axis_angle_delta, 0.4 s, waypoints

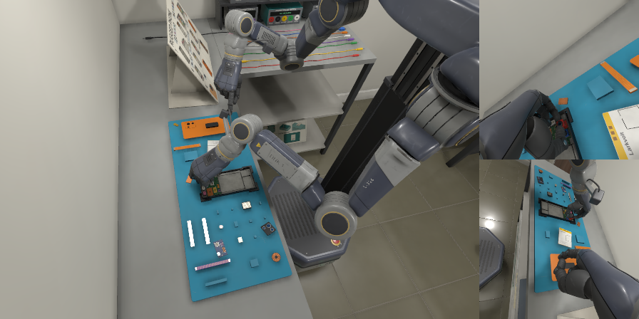R 375 -230 894, -11 -16 -98, 55 81 -19, 0, tips 33 78 94, 29 110 122, 5 40 64, -10 37 59, -22 38 55. L 516 31 823, -2 0 -100, -99 -10 2, 3, tips 17 -33 106, 18 -58 108, 6 -44 68, -10 -41 61, -21 -40 55. Base. Camera 553 447 1518, -18 -55 -82, -97 24 5

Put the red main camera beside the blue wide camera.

right position: 0.0 0.0 0.0; thumb: 0.0 0.0 0.0; index: -0.1 -0.1 0.0; middle: 0.0 -0.1 0.0; ring: 0.0 0.0 0.0; little: 0.0 0.0 0.1
left position: 0.1 0.1 -0.9; rotation: -0.57 0.04 -0.82 3.5; gripper: 0.0; thumb: 0.0 -0.2 -0.1; index: 0.0 0.3 -0.1; middle: 0.0 0.0 0.1; ring: 0.0 0.0 0.0; little: 0.0 0.1 0.0
base: 0.0 0.0 0.0
